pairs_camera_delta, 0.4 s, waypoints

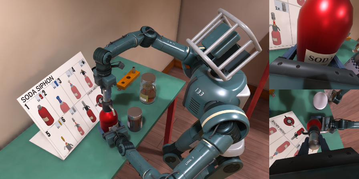R -133 18 1186, 0 75 66, 67 49 -56, 32. L -138 187 1347, -48 -44 75, 87 -32 37, 93. Base. Camera 1914, 0 -75 -66

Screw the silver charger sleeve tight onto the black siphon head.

R: position x=+1 y=+0 z=+0 rotation rx=+0.0 ry=+25.5 rz=+22.6 grip=-12 | L: position x=+0 y=+0 z=+0 rotation rx=+0.0 ry=-0.4 rz=-0.8 grip=-17 | base forward=-1 left=+0 turn_left=+0.0
